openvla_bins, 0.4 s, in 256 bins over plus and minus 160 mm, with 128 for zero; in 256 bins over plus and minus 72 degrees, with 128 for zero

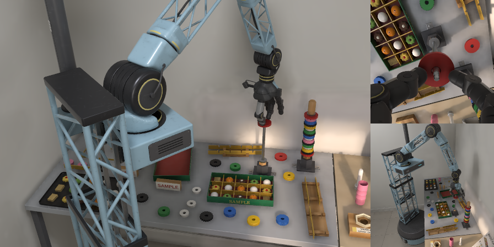R 332 -21 1860, 5 86 51, 57 -45 69, 31, tips 0 -20 176, 30 94 176, 0 35 178, -30 94 176. Base. Camera 2009, -6 -86 -51

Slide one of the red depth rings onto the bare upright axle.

126 147 143 114 138 111 27 128 128 128 128 128 128 128 128 128 128 128 128 128 128 128
